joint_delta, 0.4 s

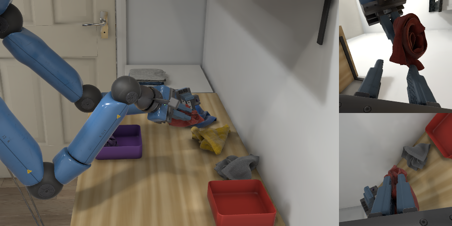R joints -13 20 123 13 -85 -127, 621 -41 1064, 76 41 -50, -17 -62 -76, 11. L joints 3 36 58 109 -89 -12, 652 36 1054, 4 -95 32, 29 -30 -91, 42. Torso joints 607. Base. Camera 441 -1132 1590, 11 90 -43, 99 -11 3

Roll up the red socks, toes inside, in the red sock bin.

R501499500502502499496 L483488527498522509500
